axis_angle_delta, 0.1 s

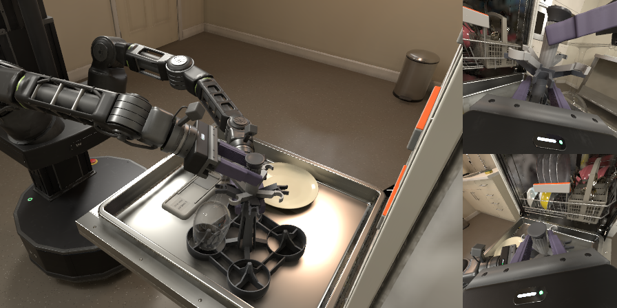R 844 -96 238, 70 53 -48, 60 -80 0, 39. L 846 -97 138, 63 -77 -11, -77 -64 0, 42. Camera 1095 -576 688, -43 67 -60, 83 56 4

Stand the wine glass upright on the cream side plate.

right position: -1.7 -1.5 1.0; rotation: 0.02 0.06 -1.00 1.0; gripper: 7.9
left position: -1.3 1.7 0.4; rotation: -0.28 -0.94 0.21 0.1; gripper: 5.0
